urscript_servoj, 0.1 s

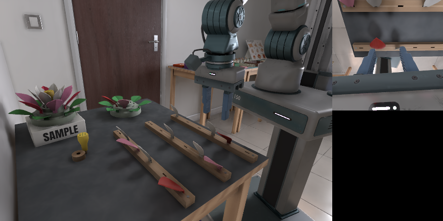R joints -13 22 6 128 -5 36 3, 404 113 896, -10 -5 -99, 35 -94 1, 47. Torso joints 513. Base. Camera 700 496 1080, -35 -86 -37, -93 36 2
servoj([-0.2280, 0.3890, 0.1100, 2.2291, -0.0887, 0.6364, 0.0453])
rq_move(147)
set_torso([0.513])
set_base([0.000, 0.000, 0.0000])

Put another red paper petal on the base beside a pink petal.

servoj([-0.2916, 0.4169, 0.1030, 2.2497, -0.0713, 0.5873, 0.1584])
